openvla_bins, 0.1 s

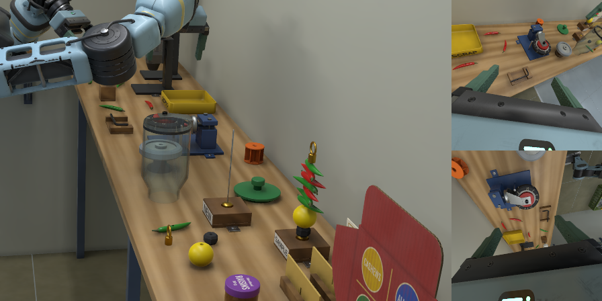R -122 -230 1795, -19 76 63, -94 5 -33, 110. L -348 -269 1993, 68 73 -7, -31 20 -93, 110. Base. Camera 643, 8 -94 -33

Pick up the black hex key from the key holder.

128 128 128 128 128 128 255 129 129 128 130 130 129 255 128 128 128
